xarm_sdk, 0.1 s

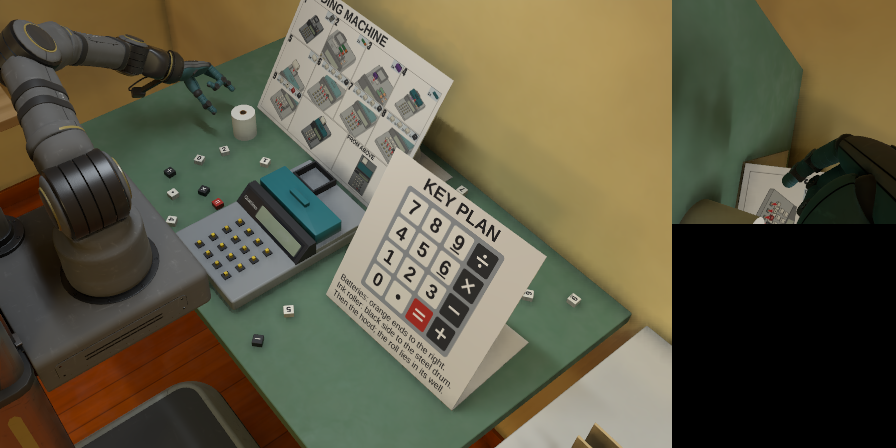R 461 344 80, 35 -61 -71, 87 50 0, 44, tips 13 0 105, 13 79 105, 5 36 62. Base. Camera -119 -794 1101, 41 52 -75, 80 -61 1
arm.set_servo_cartesian([460.8, 343.9, 79.5, 179.8, 45.1, 119.8])
arm.set_gripper_position(469)
arm.move_thumb(12.9, 0.3, 104.6)
arm.move_index(13.0, 78.6, 105.2)
arm.move_middle(5.3, 36.1, 62.1)
base.move(0.0, 0.0, 0.0)

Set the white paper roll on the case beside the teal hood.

arm.set_servo_cartesian([463.4, 338.9, 74.5, 179.8, 45.0, 119.8])
arm.set_gripper_position(468)
arm.move_thumb(12.8, -0.3, 104.5)
arm.move_index(13.0, 78.9, 105.3)
arm.move_middle(5.4, 36.1, 62.2)
base.move(-0.1, 0.0, 0.0)
